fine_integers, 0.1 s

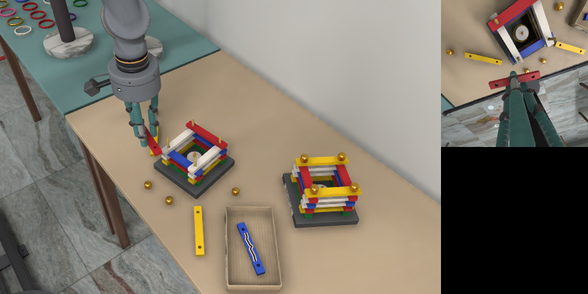R 532 -7 127, 1 0 -100, 38 -92 0, 27. Camera 256 -592 760, 45 51 -73, 78 -63 4
53156,-695,12670,30794,6107,138,2723

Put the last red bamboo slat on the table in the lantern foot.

55270,-3969,13877,30211,8595,120,1844
